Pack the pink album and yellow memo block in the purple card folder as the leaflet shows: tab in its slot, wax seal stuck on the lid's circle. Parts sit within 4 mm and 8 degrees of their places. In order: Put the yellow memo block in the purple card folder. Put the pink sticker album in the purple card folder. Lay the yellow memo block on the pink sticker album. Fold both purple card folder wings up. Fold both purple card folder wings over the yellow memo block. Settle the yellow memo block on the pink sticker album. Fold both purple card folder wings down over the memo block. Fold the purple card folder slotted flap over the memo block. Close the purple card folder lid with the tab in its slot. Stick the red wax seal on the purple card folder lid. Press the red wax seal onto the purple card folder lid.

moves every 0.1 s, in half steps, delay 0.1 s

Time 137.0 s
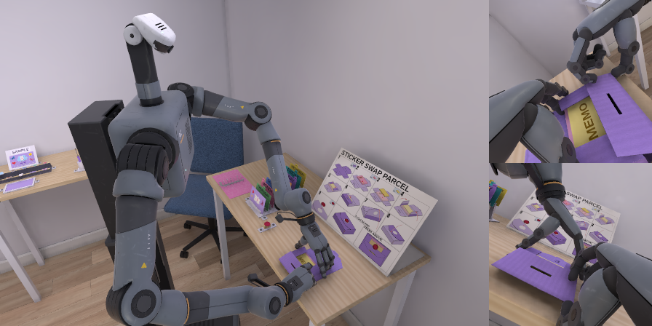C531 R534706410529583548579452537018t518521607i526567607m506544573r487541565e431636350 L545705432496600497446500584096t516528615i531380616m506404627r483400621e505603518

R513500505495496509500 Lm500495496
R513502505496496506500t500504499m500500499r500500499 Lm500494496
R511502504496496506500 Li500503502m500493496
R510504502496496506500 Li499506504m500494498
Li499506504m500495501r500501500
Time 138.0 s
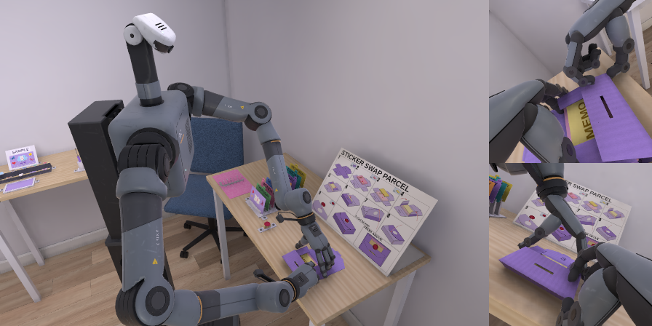C531 R535705411520587545581459543013t519525607i526565607m506544572r487541564e439630345 L546705432496600497445500583096t516528615i531380617m506402626r483401621e505603518

Li499507504m500502499
Lm500500497
R507502501497500508500 Lm500495496
R507500501492502517500 Lm500493496
R508500503490504517500 Lm500489497
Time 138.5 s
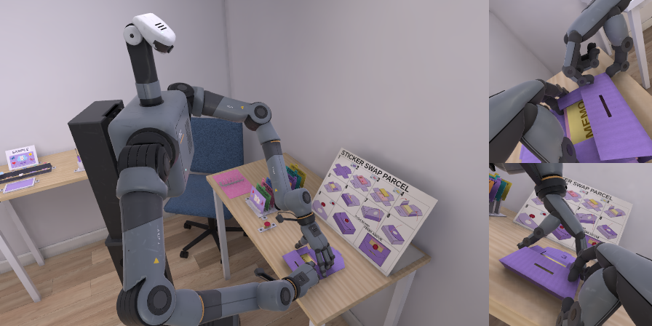C531 R536705411517588544582463543013t519525607i526565607m506544572r487541564e441630344 L545706433496600497445500583096t516528615i530381617m506405624r483401621e505603518

R507500501490504517500 Lm500486498
R507500501493502514500
R507502501495500509500 Lm500488499r500499500
R506502499 Lm500490500
Lm500492500
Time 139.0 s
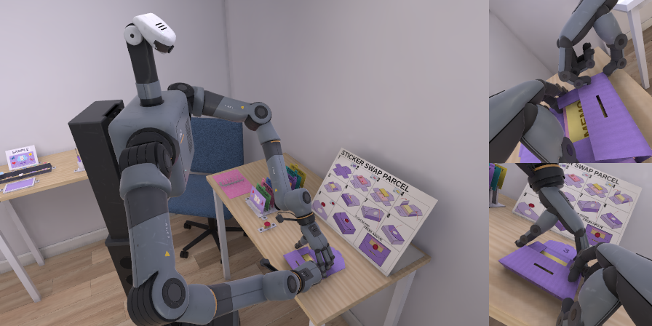C531 R536705412507592538587476543013t518524608i526565607m506544572r487541564e449623341 L545706433496600497445500583096t516528615i531379616m506402623r483401621e505603518

Rt499504498i500499500m500500499r500500499 Lm500493501r500501500
R504502498498500501500t500507498i500496500
Rt500507498m500500498
Rt500507498i500495499r500500499 Lm500491500
Rt500508498i500496499 Lm500490500
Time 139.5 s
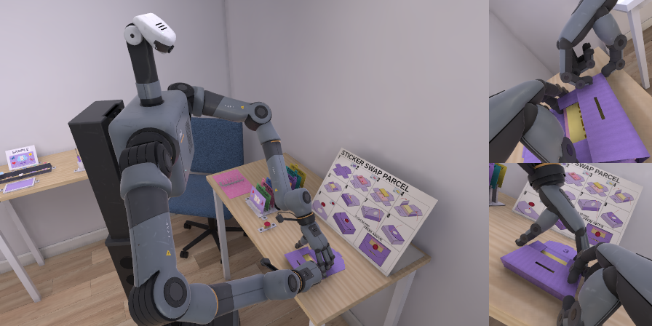C531 R536705412507593537587476543008t519528606i525561607m506544570r487541563e449622340 L545706432496600497445500583096t516528615i531380617m506403625r483401621e505603518

Rt500508498i500496499m500500499r500500499 Lm500489499
Rt500508498i500496499m500500499r500500499 Lm500487498
Rt500508498i500495499m500500498r500501498 Lm500486497
Rt500507498m500500497r500501497 Lm500485497
Rt500505499i500498501m500500497 Lm500485497
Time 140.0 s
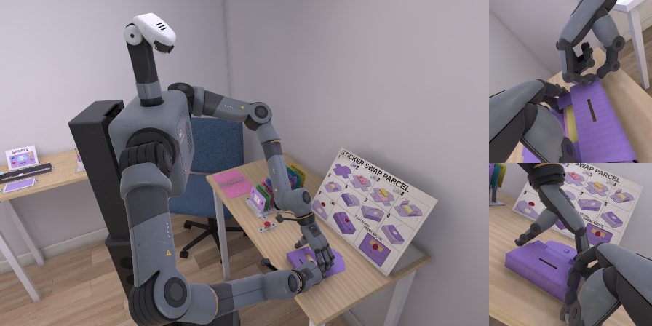C531 R536705411507593537587477543000t519535606i525555605m506544568r487542561e450622340 L545706432496600497445500583096t516528615i531380617m506401625r483401621e505603518

R503500501t499502500i500500502m500500497r500501497
Ri500501503m500501498 Lm500488498
R503502501t499501500r500500499 Lm500489499
Rm500500501r500499501 Lm500491499
R503502501502500499500m500500502r500499502 Lm500492500
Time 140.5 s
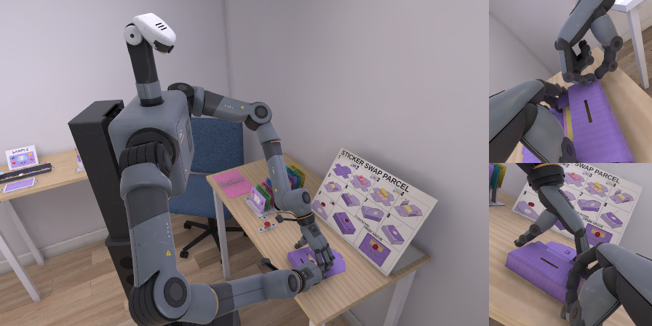C531 R537705412507593537587476543000t518536606i525553606m506545565r486542557e450622340 L545706432496600498445500583096t516528615i531379616m506399624r483401621e505603518

R503504501504502494500t499499501i500504503m500499504r500499504 Lm500493500
R503504501506502489500t499497501i500507503m500500506r500498506 Lm500494500
R504506500506504489500t500496501i501508503m500500506r500498507 L493508499m500495500
R506508499506504489500t500497500i501508503m500500506r500500505
R504508500507504486500t500498500i501506503 Lm500496499
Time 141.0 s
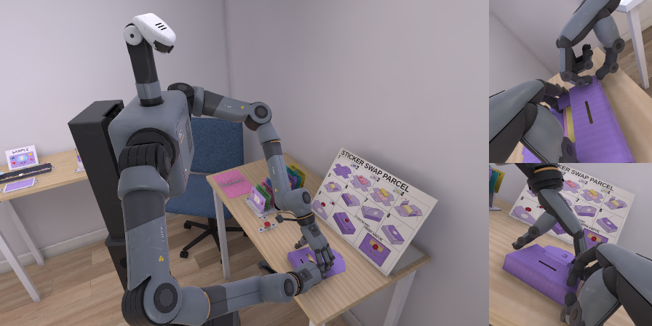C531 R537705412514590541586468540003t518532608i525558607m506544572r487540565e444627343 L545706432496600498445500584096t516528615i531380617m506400625r483401621e505603518

R504508500506504484500t499499500i500505502 Lm500496499
R504508500506502489500i500504502 Lm500497499
R504510500503502492500
Rt499501500i500502502 Lm500498499
Rt500503499i500499500 Lm500498499
